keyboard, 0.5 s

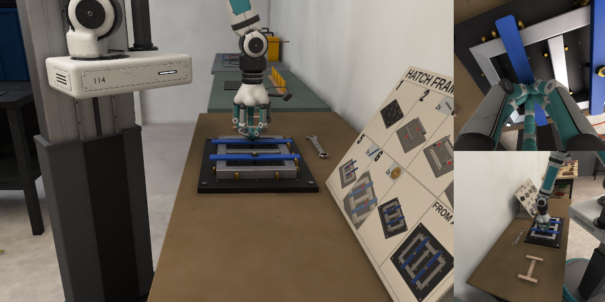R 69 328 1039, 0 100 0, -95 0 -32, 5, tips 0 -10 143, 11 -3 144, 7 8 143, -6 10 144, -12 -3 144. Base. Camera 1255, 0 34 94, 100 1 0

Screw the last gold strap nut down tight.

> q11 z21 thumb 0 -16 5 index 19 -5 8 middle 10 16 7 ring -11 15 7 little -19 -6 8
